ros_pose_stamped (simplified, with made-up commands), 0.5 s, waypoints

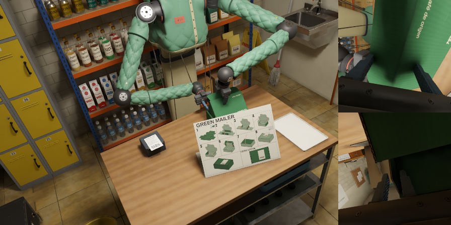R 579 -75 918, 99 -6 -11, 6 100 2, 24. L 587 2 972, -33 1 -95, 95 -3 -33, 88. Base. Camera 1894 -668 2058, -76 19 -62, 35 92 -15
right_pose: {position: {x: 0.5790, y: -0.0747, z: 0.9177}, orientation: {x: 0.031, y: 0.743, z: -0.011, w: 0.669}}
right_gripper: {position: 0.0242}
left_pose: {position: {x: 0.5871, y: 0.0018, z: 0.9719}, orientation: {x: -0.708, y: -0.687, z: 0.116, w: 0.118}}
left_gripper: {position: 0.0881}
base: {forward: 0.0000, left: 0.0000, turn_left: 0.000}

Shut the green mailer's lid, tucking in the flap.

right_pose: {position: {x: 0.5385, y: -0.1207, z: 0.9264}, orientation: {x: 0.027, y: 0.743, z: -0.011, w: 0.668}}
right_gripper: {position: 0.0272}
left_pose: {position: {x: 0.5871, y: 0.0016, z: 0.9713}, orientation: {x: -0.707, y: -0.687, z: 0.117, w: 0.118}}
left_gripper: {position: 0.0880}
base: {forward: 0.0000, left: 0.0001, turn_left: 0.000}
